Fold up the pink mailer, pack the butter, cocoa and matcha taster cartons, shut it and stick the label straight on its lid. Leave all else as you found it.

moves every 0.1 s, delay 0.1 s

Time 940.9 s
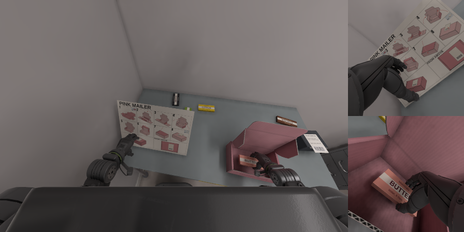C556 R612674286502600499523500597049t512511604i518572605m503573605r490573602l477570592e598594198 L449640301506596527478527406070t512502604i517420606m503419606r489419602l477421590e427608195 E500556

R499511500
R499505500
R499502500
hold
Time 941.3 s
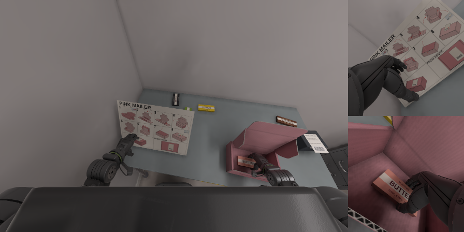C556 R612677286502600500524500597049t512511604i518572605m503573605r490573602l477570592e598596200 L449640301506596527478527406070t512502604i517420606m503419606r489419602l477421590e427608195 E500556

hold
R500500500
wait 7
Rt501522496i500489500m500493500
Rt500511499i500495500m500496500r500498500
Rt500499500i499500500m500500499r500501500
R499501500i500501500m500501500l500501500
Rt500499500i500502500m500502500r500502500l500502500
Rt500499500i500502500m500502500r500502500l500501500
Rt500497500i500503500m500503500r500503500l500502500
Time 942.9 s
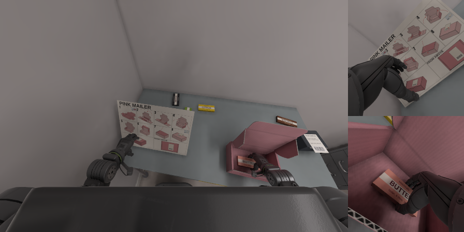C556 R612677286502600500524500597054t512508604i518575605m503575605r489575602l477571592e597596199 L449640301506596527478527406070t512502604i517420606m503419606r489419602l477421590e427608195 E500556

Rt500489500i500508500m500508500r500508500l500506499
Ri500507500l501507498
Rt500493500i500503500m500503500r500504500l501506498
Ri500498500m500499500r500499500l500504498
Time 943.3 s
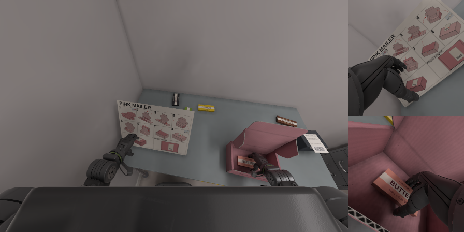C556 R612677286502600500524500597071t512499605i518583605m503582605r489582602l477577591e597596200 L449640301506596527478527406070t512502604i517420606m503419606r489419602l477421590e427608195 E500556

Ri500498500
R500499500
R499491500
R499480500
R498465499500500499500
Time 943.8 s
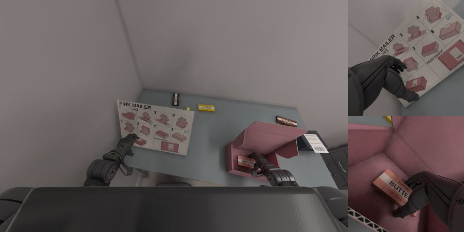C556 R612674286502600499524500597071t512498605i518581606m503581605r489581602l477579590e598595199 L449640301506596527478527406070t512502604i517420606m503419606r489419602l477421590e427608195 E500556

R497450498500500498500
R488444492501500493500
R476445485502499486500
R461457479503496481500
